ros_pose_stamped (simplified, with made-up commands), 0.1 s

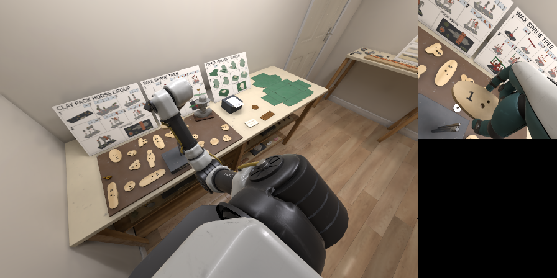R 497 -276 258, 0 0 -100, 99 -17 0, 33, tips 15 14 125, 15 79 126, 6 45 62, -10 43 56, -22 42 50. Base. Head -45 50. Camera 46 -58 694, 45 -45 -77, -71 -71 0
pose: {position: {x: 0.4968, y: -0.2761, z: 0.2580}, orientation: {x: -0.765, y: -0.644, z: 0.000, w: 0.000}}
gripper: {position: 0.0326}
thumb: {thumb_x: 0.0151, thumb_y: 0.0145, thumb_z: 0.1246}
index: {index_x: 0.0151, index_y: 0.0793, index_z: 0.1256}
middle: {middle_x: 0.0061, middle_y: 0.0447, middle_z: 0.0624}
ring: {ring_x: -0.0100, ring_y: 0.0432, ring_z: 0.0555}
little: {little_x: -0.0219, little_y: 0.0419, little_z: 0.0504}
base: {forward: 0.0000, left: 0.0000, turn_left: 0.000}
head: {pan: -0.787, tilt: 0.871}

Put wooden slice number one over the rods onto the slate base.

pose: {position: {x: 0.4801, y: -0.2657, z: 0.2572}, orientation: {x: -0.765, y: -0.644, z: 0.000, w: 0.001}}
gripper: {position: 0.0174}
thumb: {thumb_x: 0.0159, thumb_y: 0.0265, thumb_z: 0.1234}
index: {index_x: 0.0161, index_y: 0.0672, index_z: 0.1244}
middle: {middle_x: 0.0061, middle_y: 0.0448, middle_z: 0.0623}
ring: {ring_x: -0.0101, ring_y: 0.0435, ring_z: 0.0553}
little: {little_x: -0.0215, little_y: 0.0419, little_z: 0.0504}
head: {pan: -0.786, tilt: 0.872}
